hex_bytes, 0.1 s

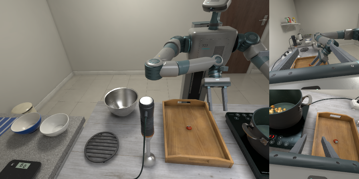R 399 534 553, -7 72 -69, -99 1 11, 60. L 577 283 578, -99 7 13, 13 -1 99, 128. Camera 1535, -4 56 83, 100 8 0

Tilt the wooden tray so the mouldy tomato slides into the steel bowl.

8057FD80E800800800871800800800800800800000
